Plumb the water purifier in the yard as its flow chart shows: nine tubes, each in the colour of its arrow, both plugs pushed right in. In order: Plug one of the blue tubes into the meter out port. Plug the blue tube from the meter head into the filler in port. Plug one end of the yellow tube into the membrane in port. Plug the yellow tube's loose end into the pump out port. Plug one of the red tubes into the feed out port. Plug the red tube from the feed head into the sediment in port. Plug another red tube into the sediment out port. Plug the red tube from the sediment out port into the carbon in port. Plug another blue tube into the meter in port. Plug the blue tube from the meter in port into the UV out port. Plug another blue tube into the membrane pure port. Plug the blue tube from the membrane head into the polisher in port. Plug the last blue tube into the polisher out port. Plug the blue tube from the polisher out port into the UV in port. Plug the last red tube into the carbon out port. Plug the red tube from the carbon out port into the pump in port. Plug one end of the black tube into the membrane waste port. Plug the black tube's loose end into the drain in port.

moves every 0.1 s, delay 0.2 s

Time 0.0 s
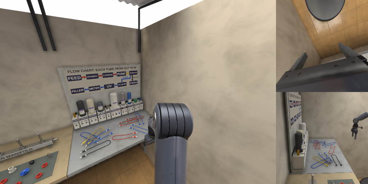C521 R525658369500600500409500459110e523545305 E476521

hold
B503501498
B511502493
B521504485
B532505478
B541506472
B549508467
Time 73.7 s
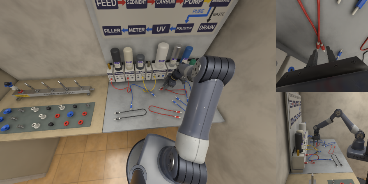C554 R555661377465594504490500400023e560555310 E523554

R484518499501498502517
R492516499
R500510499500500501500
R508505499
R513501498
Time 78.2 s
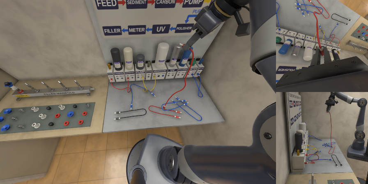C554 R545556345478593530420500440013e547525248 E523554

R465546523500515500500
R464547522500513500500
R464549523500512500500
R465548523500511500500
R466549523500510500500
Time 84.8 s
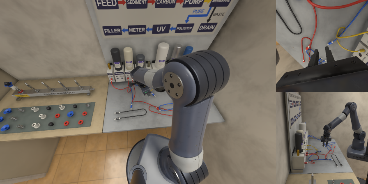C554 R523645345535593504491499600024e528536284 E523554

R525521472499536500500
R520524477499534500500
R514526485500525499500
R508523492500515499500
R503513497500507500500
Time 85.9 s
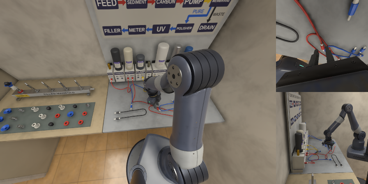C554 R535661330529593480557500582024e533540292 E523554

R505509497
R504508498
R503507498
R501504497
R499502495
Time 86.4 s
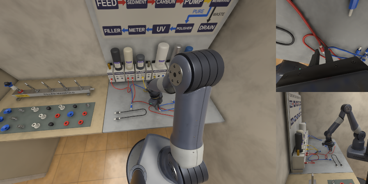C554 R538666329526594480562500578019e534542295 E523554

R497500495
R497500495
R498502497
R499503498
R500504499
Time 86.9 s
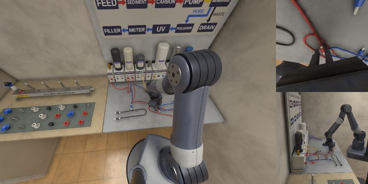C554 R537667327526594480562500578019e533542295 E523554

R501504499
hold
hold
R501500499500500500481
hold
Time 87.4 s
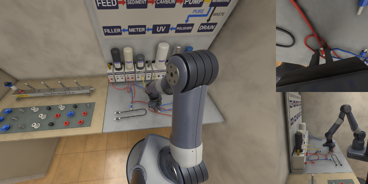C554 R536669327526594480562499578019e533543296 E523554

hold
hold
hold
hold
hold
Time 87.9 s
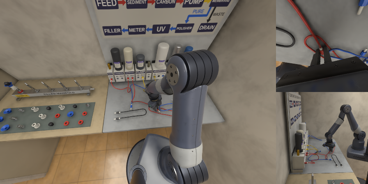C554 R536669327526594480562500578013e533543296 E523554

hold
R501501500
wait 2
R500487500
R497473502500496500500
R488461508500484500500
R477456516500471500500
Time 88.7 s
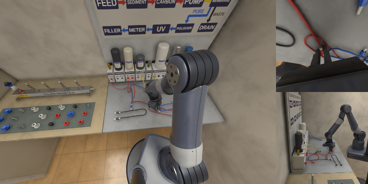C554 R536665327526594480562500579013e533540292 E523554

R465461523500464500500
R457471529500463499500
R451480534500463499500
R447485536500463500500
R446489537500463500500
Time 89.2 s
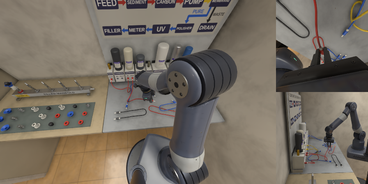C554 R519646339534594498508499600013e526537284 E523554

R446491537500463500500
R445493538500463500500
R444495538501463501500
R445497538501463501500
R448499537501463500500
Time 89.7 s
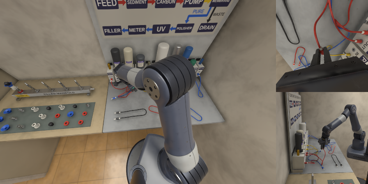C554 R488640360529594520441501581013e513545289 E523554

R451503536501462500500
R455507533501462501500
R463513528500464501500
R472519524500467501500
R484524517501476501500
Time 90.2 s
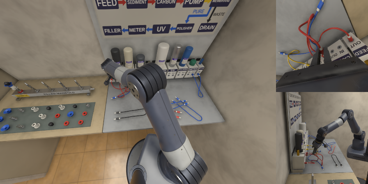C554 R461642379509593535403501523013e504557298 E523554

R494523510501486501500
R500514504500494501500
R501505501500498501500
R502500499
hold
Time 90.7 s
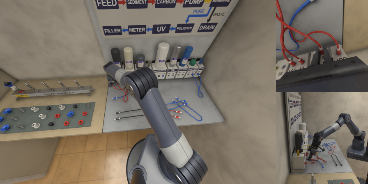C554 R454652386497593536400500491013e502563303 E523554

R501499499
hold
hold
hold
hold
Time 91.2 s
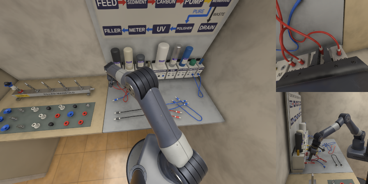C554 R454652386497593536400500491013e502563303 E523554

hold
hold
hold
R500498503
R500498506
R500499507
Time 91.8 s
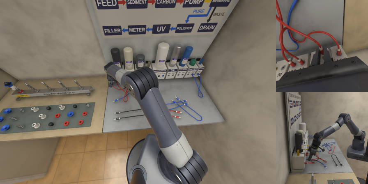C554 R454652386497593536400500491013e502563303 E523554

R500498507
R500499509
R500499511
R500499512501500500500
R499499513502500500500
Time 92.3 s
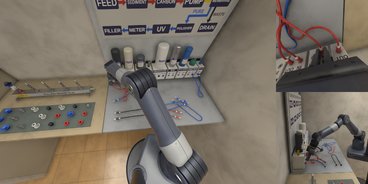C554 R454652390497593535400500491013e502567306 E523554

R499500514
R499500515
R499500515
R499500517
hold
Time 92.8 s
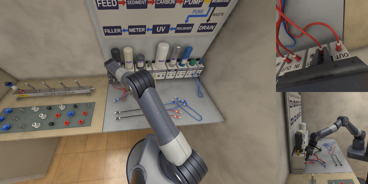C554 R454652393498594534400501492013e501570309 E523554

R499500516
R499499510
R500499503504500502500
R500499500
R501499500
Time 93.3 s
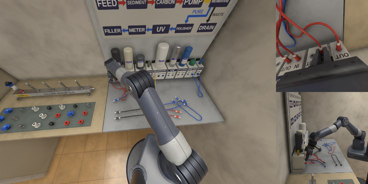C554 R454652393498594533400501491013e501569308 E523554

R501499500
hold
hold
R501499500501500500511
hold
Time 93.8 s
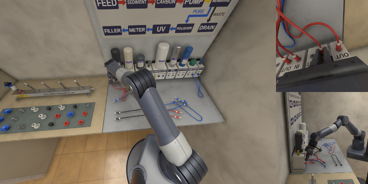C554 R454652392497593535400500491013e502568307 E523554

hold
hold
R501499496
R501499490
R502499486
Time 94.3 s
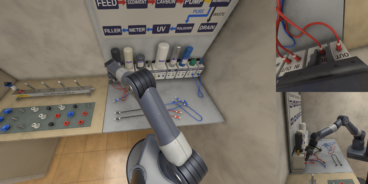C554 R454652392497593536400500491024e502567306 E523554

R502500486
R501500490
hold
hold
R501498499500500500476
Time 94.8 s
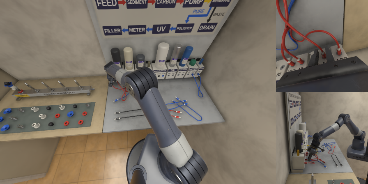C554 R454652387497593536400500491024e502563303 E523554

hold
R501499499
hold
hold
hold
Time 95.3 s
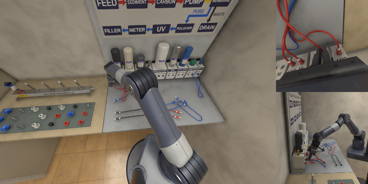C554 R454652386497593536400500491008e502563303 E523554

R501500500
R500499503
R500498507
R500498511
R499498515
R499498518504500501500
R498498521
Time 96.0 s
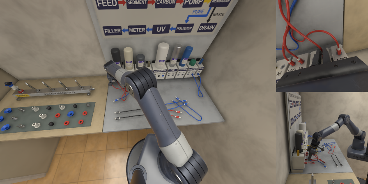C554 R454652388498594533400501492008e501566306 E523554

R498498522
R499498520
R499499512
R500501504506500502500
R500501502
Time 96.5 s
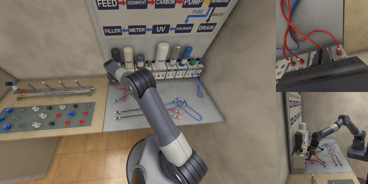C554 R454651388498594533400501492009e501566306 E523554

R501501501502500501519
hold
hold
R501498499
hold
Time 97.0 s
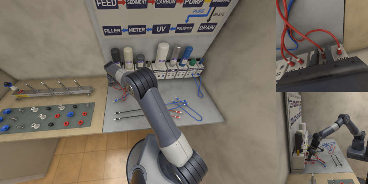C554 R454652387497593536400500492028e502564304 E523554

hold
hold
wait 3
R500498499
hold
hold
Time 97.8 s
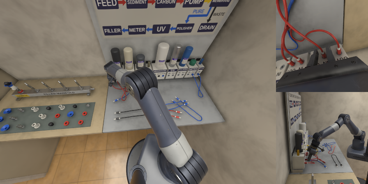C554 R454652387497593536400500492028e502564304 E523554

R501499499
hold
R501497498
R503486492500503500500
R507474486500509500500
R517471483500520500500
R528475482500531500503
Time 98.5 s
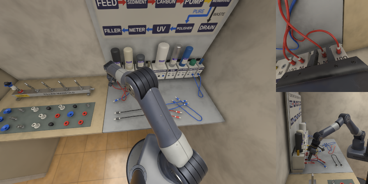C554 R455648385498593536400500495028e503560300 E523554

R536484483500536500500
R542491485500538500500
R547497488500538500500
R550501489500538500500
R553504488499539500500
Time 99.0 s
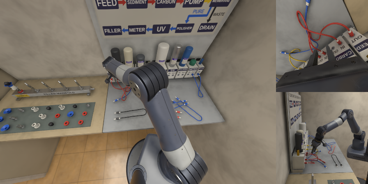C554 R473638376519593531415499553031e509551296 E523554

R554506488499538500500
R554507489500538499500
R552509490500538499500
R551511490500538500500
R550512490500538500500
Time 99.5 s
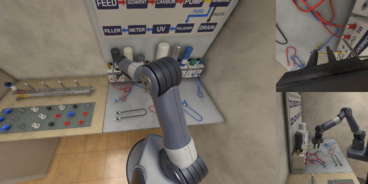C554 R501642371534593510472500596031e518550299 E523554

R547513490500538500500
R543516492500538500500
R537520492500537500500
R529523493500534500500
R519525494500526499500
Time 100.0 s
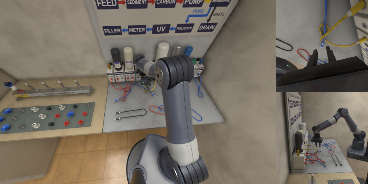C554 R527650366531594485543500590031e529553307 E523554

R510523496500515499500
R504513497501507500500
hold
hold
hold
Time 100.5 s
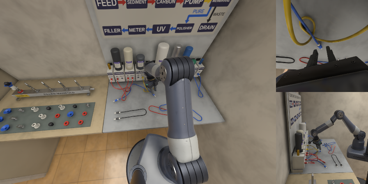C554 R534661364525594475572500570031e533557311 E523554

R499490499502501502500
R498481499504503504500
R497485499508507508500
R495496499511509510500
R497506498509507508500
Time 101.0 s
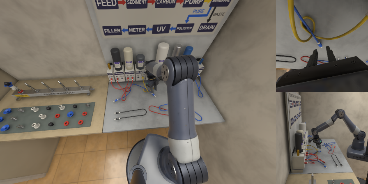C554 R533656364520596479574500568031e535552307 E523554

R499511498505504504500
R500509499
R501503499501500500500
hold
hold
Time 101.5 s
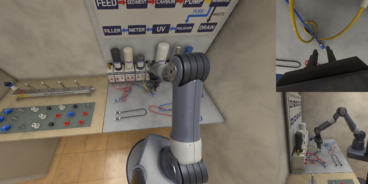C554 R532659364509599488580500560031e537550305 E523554

R501508498
R502516497500500501500
R502515498
R502510498
R501509498
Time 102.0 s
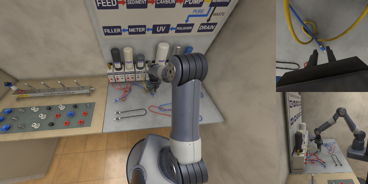C554 R532664363508599488580500561031e537552307 E523554

R501508498
hold
hold
R501499499501500500469
hold
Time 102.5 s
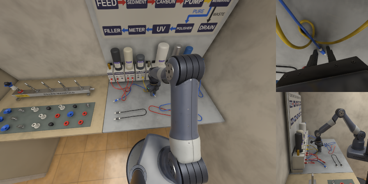C554 R532668363508599489580500561031e537553308 E523554

R501499499500500500500
hold
hold
hold
hold
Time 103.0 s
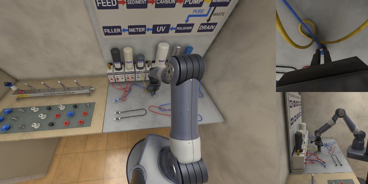C554 R533668363508599489580500561013e537553308 E523554

hold
R503487499
R508473499
R521462501
R535457502
R545458503
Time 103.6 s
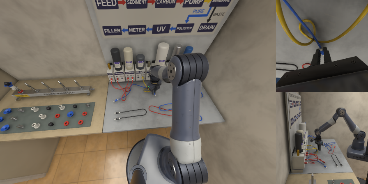C554 R535660363508599489579500561013e540548304 E523554

R550462503
R554465503
R555468503
R555469504
R555470504
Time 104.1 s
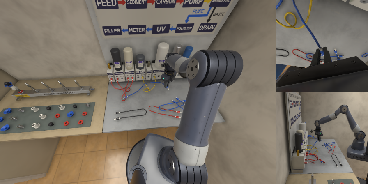C554 R561639365508599489580500561013e552542297 E523554

R556470504500496499500
R556469503499491499500
R555468503499487499500
R555467503499483498500
R554466503499479498500
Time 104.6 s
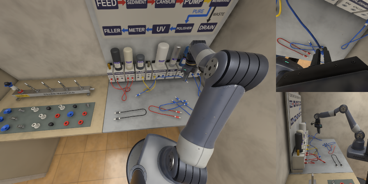C554 R592622367510599489574500568013e563544296 E523554

R553466503498477497500
R552466503499475497500
R549467503499473497500
R543470502499471496500
R537473502499469496500
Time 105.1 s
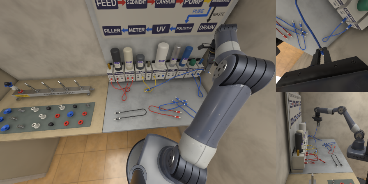C554 R621604370518598493539500592013e574550299 E523554

R529478501500468496500
R522484502501466496500
R515489502501464496500
R508495503501464496500
R501503504502464496500
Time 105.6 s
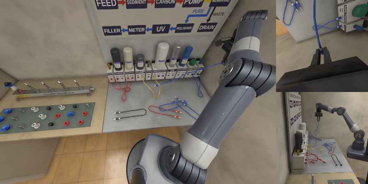C554 R637592371526596506479500598013e579550297 E523554

R495509507503463496500
R489517510504463497500
R485524514504464498500
R481532519504464498500
R477539523504465498500
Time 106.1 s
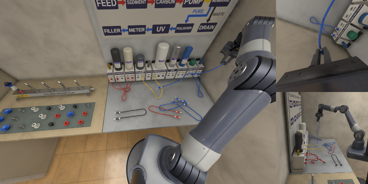C554 R636597376521594527421500562013e577544290 E523554

R475547525504467499500
R475551525504470499500
R478553524503475499500
R481554523502481500500
R484555520502489500500
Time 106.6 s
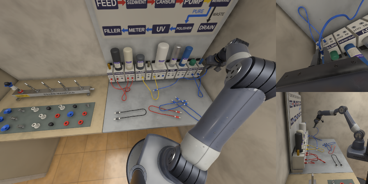C554 R623622389502591541400500505013e579550297 E523554

R488552516501496500500
R492542511
R496529506
R499515502
hold
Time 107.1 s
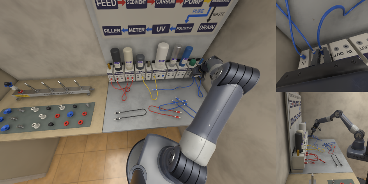C554 R617649399496591542400500491013e582562307 E523554

hold
hold
hold
hold
hold
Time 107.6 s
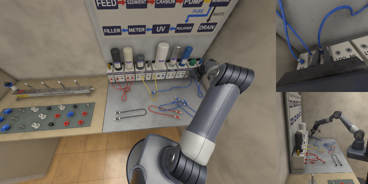C554 R617651400496590542400500491013e582563308 E523554

hold
R500499501
R499499503
R499500505
R499499507
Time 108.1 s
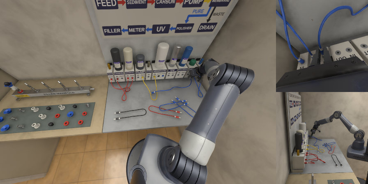C554 R617651400496590542400500491013e582563309 E523554

R499499509
R499499511501500500500
R499499512
R499499514
R499499514
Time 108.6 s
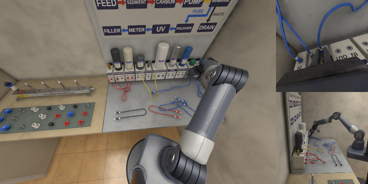C554 R616652404496591542400499491013e582567312 E523554

R499499516
R499499518
R499499519
hold
R499499514
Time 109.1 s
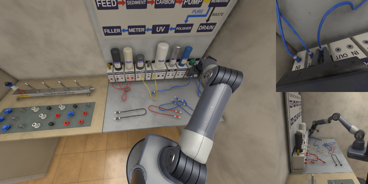C554 R616652407495592540400499491013e582570314 E523554

R499499508
R500499501
R500499498
R500499497
R499499498500500500500
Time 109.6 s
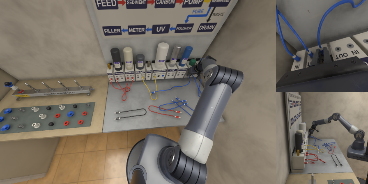C554 R616652406496591542400500491013e582567312 E523554

hold
hold
R500499497500500500515
R500499497
hold
